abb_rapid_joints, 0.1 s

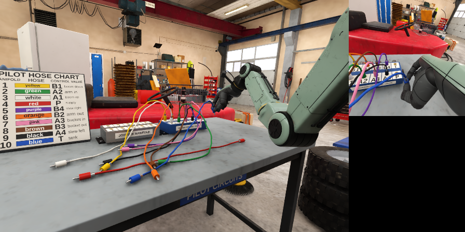R joints 41 28 99 18 -86 17, 647 -342 968, 31 30 -90, 73 -68 3, 2, tips 21 41 128, 25 70 131, 8 55 75, -14 52 67. Torso joints 610. Camera 133 435 1100, 71 -68 -18, -69 -73 4
MoveAbsJ [40.6,28.5,99.4,18.3,-86.1,16.6], vmax, fine, tool0;
g_MoveTo 2.4;
Set_thumb [21.4,40.7,128.3];
Set_index [25.0,69.6,131.5];
Set_middle [8.1,54.7,75.3];
Set_ring [-13.6,52.0,67.3];
Set_torso [609.7];

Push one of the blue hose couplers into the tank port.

MoveAbsJ [41.3,33.4,87.3,25.1,-77.6,20.1], vmax, fine, tool0;
g_MoveTo 0.0;
Set_thumb [25.0,61.4,116.5];
Set_index [28.3,48.7,117.3];
Set_middle [8.2,54.2,74.9];
Set_ring [-13.5,52.0,66.7];
